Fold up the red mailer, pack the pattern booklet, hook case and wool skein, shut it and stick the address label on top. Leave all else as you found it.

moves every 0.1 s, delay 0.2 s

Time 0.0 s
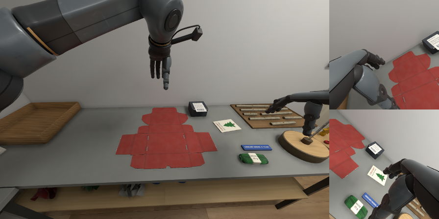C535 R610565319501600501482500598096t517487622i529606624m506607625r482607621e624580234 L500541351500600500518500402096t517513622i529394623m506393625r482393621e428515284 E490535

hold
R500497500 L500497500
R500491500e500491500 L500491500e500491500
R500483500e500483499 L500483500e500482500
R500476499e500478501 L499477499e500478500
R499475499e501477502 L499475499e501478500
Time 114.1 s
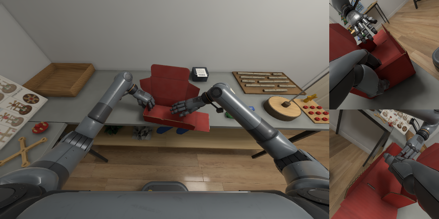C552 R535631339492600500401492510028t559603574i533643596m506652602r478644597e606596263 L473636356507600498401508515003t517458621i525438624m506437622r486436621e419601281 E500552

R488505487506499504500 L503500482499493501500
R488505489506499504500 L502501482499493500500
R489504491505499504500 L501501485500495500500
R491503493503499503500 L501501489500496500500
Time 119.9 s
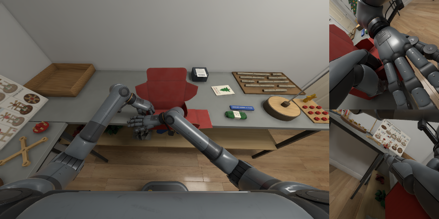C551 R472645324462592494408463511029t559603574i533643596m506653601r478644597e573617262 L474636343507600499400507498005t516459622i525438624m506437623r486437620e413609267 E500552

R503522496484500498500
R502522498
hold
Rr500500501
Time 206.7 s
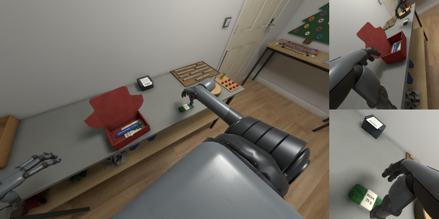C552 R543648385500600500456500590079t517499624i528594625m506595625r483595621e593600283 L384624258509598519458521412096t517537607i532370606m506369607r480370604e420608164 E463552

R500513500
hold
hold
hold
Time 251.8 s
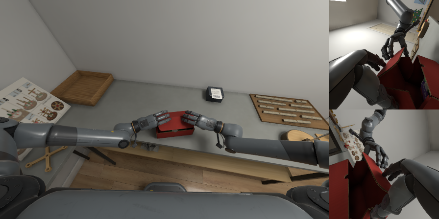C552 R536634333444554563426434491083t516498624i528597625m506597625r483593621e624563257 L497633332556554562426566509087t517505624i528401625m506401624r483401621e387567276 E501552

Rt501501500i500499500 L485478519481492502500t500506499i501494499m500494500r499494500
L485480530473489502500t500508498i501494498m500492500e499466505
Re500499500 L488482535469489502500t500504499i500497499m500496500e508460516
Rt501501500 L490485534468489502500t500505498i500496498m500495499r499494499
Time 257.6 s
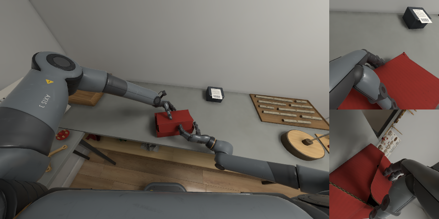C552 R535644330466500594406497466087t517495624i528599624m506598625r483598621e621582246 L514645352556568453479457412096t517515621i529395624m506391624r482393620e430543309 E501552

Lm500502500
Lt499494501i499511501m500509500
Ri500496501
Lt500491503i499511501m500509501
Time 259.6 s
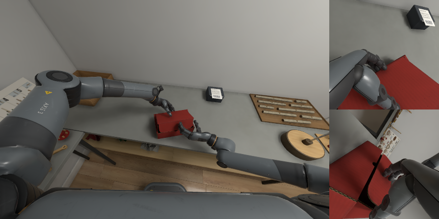C552 R534640330465506594406495466086t517495624i528597625m506598625r483598621e623578245 L513644355563555445480443420083t517507624i527413625m506402624r483400621e425555307 E501552

Ri500499500 Lt499507498i502480499m500490500r499492500
Lt500510497i502480498m500485499r499489498
Lm500488498r499493499
R499499502i500500499 L500500501499500500500m500497499r500498499
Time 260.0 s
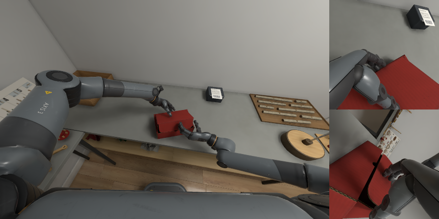C551 R534640330465506594406495466086t517495624i528597625m506598625r483598621e623578245 L513644355563555445479443420096t517509623i529397624m506396625r482395621e425554307 E501552

R499498503 L500499501497499499500m500502500
R498497504500501500500 L499498501495499498500
Ri500500501
R499499501
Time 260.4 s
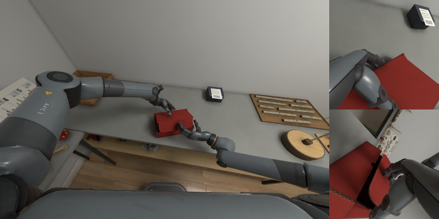C552 R534639331466506594406495466086t517495624i528598624m506598625r483598621e623578245 L513644355564553444480441422096t517515621i529392623m506390623r482390620e424555307 E501552

Lr500503501
Lm500502501
R499500501 Lr500504501
R498500503501499500500 Lm500503501
R498500506 Lm500503500
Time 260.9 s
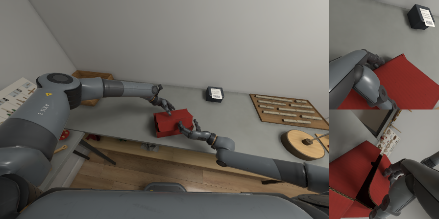C552 R534639331466506594406495466087t517495624i528598625m506598625r483598621e623578245 L512643355564551443479440423096t517515621i529392623m506390623r482389619e424556307 E501552

R497500508502498500500 Lr500504502
R495500508503497500500
R494500509503498501500 Lr500505502
R495501509503499501500i500500499
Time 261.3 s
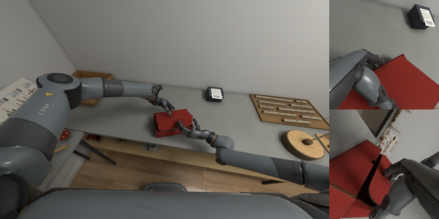C552 R533639333464504593407496464087t517495624i528598625m506598625r483598621e622579247 L512643355564551443479440423096t517515621i529392623m506391623r482390620e424556307 E501552

R496501508503500500500
R497501506
R498501504501501500500 Lm500502501
Lr501506502
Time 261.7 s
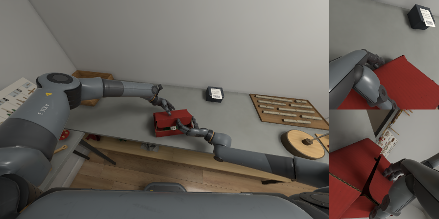C552 R531639336461500592408496461087t517495624i528598624m506598624r483598621e620581250 L512643356564551443480440423096t517515621i529392623m506391623r482390620e424556307 E501552

hold
hold
R499502501 L500501497501501500500r501507502
R498504500501503500500i500500501 L499501497503501501500
R498506498503504500500 L498502496506502502500
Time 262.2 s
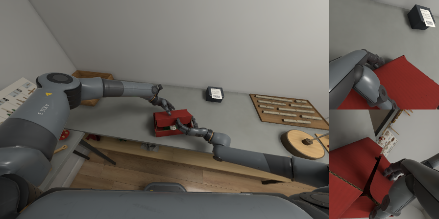C551 R531639336461499592408496461088t517495623i528598624m506599624r483598621e620582251 L512643356564552443480440423096t517515621i529392623m506391624r482390620e424556307 E501552

R499507497504504500500 L498503496508502504500
R500508497503503500500 L499504495509502505500
R502508496503501500500 L501504494511502504500t498499500m500501500
R503506495m500498500 L502505494511502504500t497499500m500499500r500502500
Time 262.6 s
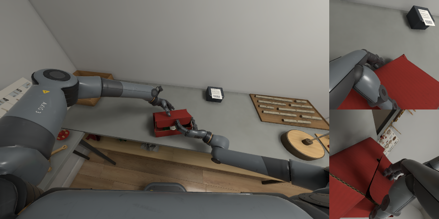C552 R530641335464495593407497464088t517495623i528599625m506600624r483598621e619585249 L511644355561559447480446418096t519515621i529392623m506392624r482393621e424552307 E501552

R502504495499501500500 L502506494510502504500
R501502496498501500500i500498500 L501505495508502503500t496498501r500500499
R500500498498501500500 L500504497507501502500r500499499
Ri500497500 Lt496498500r500497499
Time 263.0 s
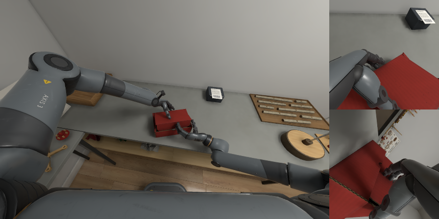C552 R531644333465494593406498465088t517495623i528600625m506599624r483598621e619586247 L512646354556570455480458411096t519516621i529392623m506392624r482396621e430542309 E501552

R500499501 Lr500496500
Lt496498500
Ri500498501
hold
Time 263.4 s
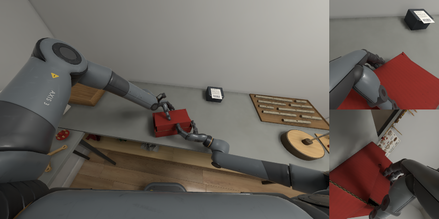C551 R531644332465496594406498465087t517495623i528599624m506598624r483598621e619586247 L511646353554573458481463409096t518515621i529392623m506391624r482393620e436537310 E501552

Ri500498501
R500499500497500500500 L499504499503500501500
R501498497494500499500m500501500 L498505499505500502500
R503496495493500499500i500498500 L497505500508500502500
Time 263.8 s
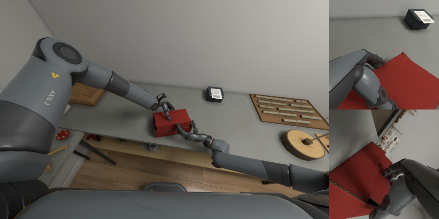C551 R531644332465496594406498465087t517495623i528599625m506598624r483598621e619586247 L512646353554573458481463409096t517515621i529392623m506391624r482391620e437536310 E501552

R505495492491499499500i500499500 L497505500510500502500t496497501
R508492488491499499500i500501499 L497505500512500503500t497497501e546489493
R512490486492500499500 L498506500513500504500e536495493
R518487493486500498500i500502500e512464498 L498507499513500504500e526500495
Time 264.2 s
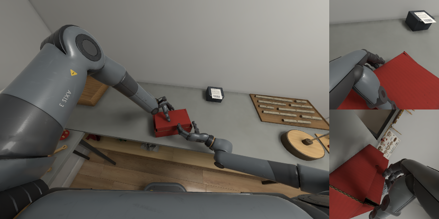C552 R533643330464507593407495465086t517495623i528596625m506599624r483598621e622581245 L511648353553578466482471406096t516515621i529392623m506391624r482391620e453529309 E501552

R522484502478500497500e511453505 L499506499511501503500e518502496
R524483508473500496500e508449509 L499505500507501502500t498497501e511502498
R525484510471500495500 L499503501504500501500e505501499
R525483511471500496500 L499495502t499496501e501494498
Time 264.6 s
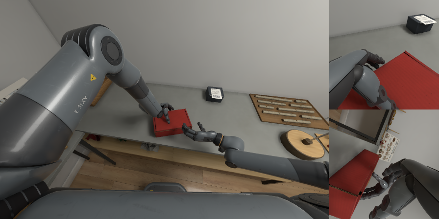C551 R540638327465528589406490466087t517495623i528599625m506599624r483598621e627565245 L510651353549585480483487402096t516515621i529392623m506391624r482391620e464528307 E501552

R523484510473501497500 L499487503e498488497
R523485507472505498500 L496477504t500498500
R523487502472511501500 L491469503t502502500
R522488499473517503500 L479466497t502503499
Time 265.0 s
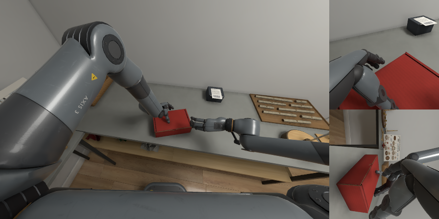C552 R551632330468565569405484472087t517495623i528599625m506599624r483598621e627546249 L510649354548586483484490402096t515512622i529392623m506391624r482391620e465526305 E501552

R520488497474521504500 L464467491501501500500
R519489497475522505500 L456472486503504501500e448473491
R518490497476520504500 L454480484505508502500e436482490
R517491497477519504500 L451486483508514504500e425492486
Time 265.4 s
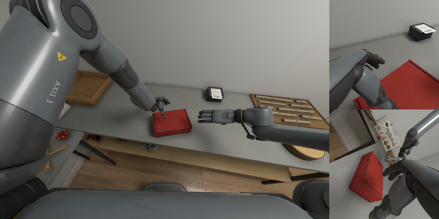C552 R561628329479587544403475504087t517495623i528599625m506599624r483598621e626538247 L500635353547587484483491402096t517514621i529392623m506391624r482391620e455513302 E501552

R517492498478519504500 L448491481512520506500e416501479
R513495498483514503500 L448494480514523506500e415510470
R506497499492507501500 L450495480513523506500e419518460
R501499499497503501500 L457496483511519505500e428524455
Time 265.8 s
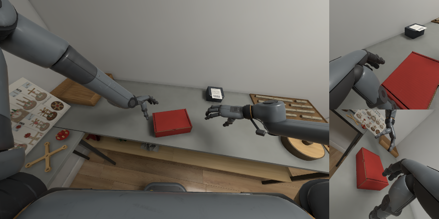C552 R570624327482597517411477540087t517495623i528599625m506599624r483598621e626534243 L479628345539591487464502407096t517514621i529392623m506391624r482391620e424508295 E501552

L468497487508513504500e443528458
L476498490507510503500e453532459
L478498492506510502500e459538457
R501500500 L475498492506510503500e467536458
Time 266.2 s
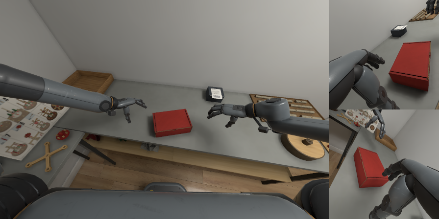C551 R572623327482598511415479548087t517495623i528599625m506599624r483598621e626533243 L461626338529596494439514422096t517514621i529392623m506391624r482391620e394517278 E501552

L467497489508512504500e477524459
L462496485510516505500e485513463
L463494485510516504500
L470495487509514503500
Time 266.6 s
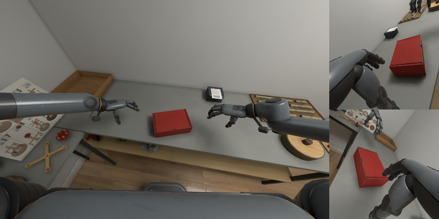C552 R572623326481598510415479548087t517495623i528599625m506599624r483598621e626533243 L448625334523597500426518436096t517514621i529392623m506391624r482391620e379531259 E501552

L481497493506510502500
L492499498
L499500500500501500500
L501500500
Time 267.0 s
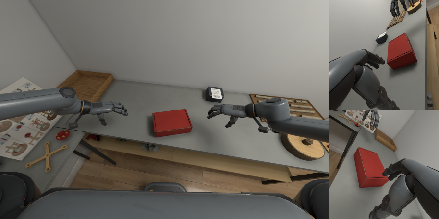C551 R572623327481598511415479548087t517495623i528599625m506599624r483598621e626533243 L435623329519598509413521455096t517514621i529392623m506391624r482391620e376531249 E501552

hold
R502500503501497497500t500504500i500496500m500496500r500496500
R504501508503491492500
R507502516506484487500t500505500i500496500m500495500r501494500
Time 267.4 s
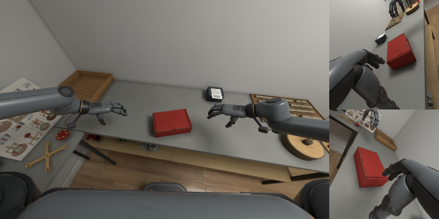C552 R572623327481598511415479548087t517495623i528599625m506599624r483598621e626533243 L434623329519598509413521456096t517514621i529392623m506391624r482391620e376531249 E501552

R511503522508478482500t500505500i500496500m500495500r500495500
R513503525509475480500t500505500m500495500r501494500
R514503525509475479500t500505500i500496500m500495500r500495500e492497528
R514504524510475479500t500505500i499492500m500495500r501494500
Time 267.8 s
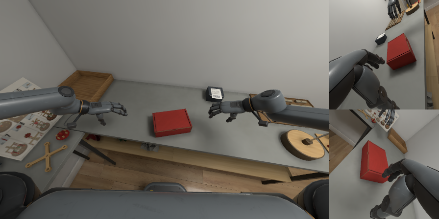C552 R575624333497599517404493526076t517501624i528593625m506593624r483592621e625534251 L434623329519598509413521456096t517514621i529392623m506391624r482391620e376531249 E501552

R514504525510475479500t500505500i499491500m500495500r501495500
R515504525510474478500t500509500i499490500m500491500r500495500
R515504525510473478500t500504500i500496500m500495500r500495500
R516505525510473478500t500508500i500495500m500492500r500495500
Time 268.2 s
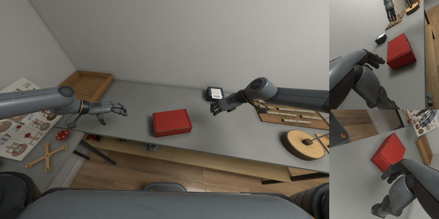C552 R582626345519592535404524489063t517507624i527585625m506587624r484585621e622534262 L434623329519598509413521456096t517514621i529392623m506391624r482391620e376531249 E501552

R516505525510474477500t500504500i500495500m500495500r500495500
R516504526510474477500t500508500i500495500m500491500r501491500
R516504525510473478500t500509500i499494500m500495500r500495500e490497515
R517505526510473478500t500504500i499494500m500495500r500495500
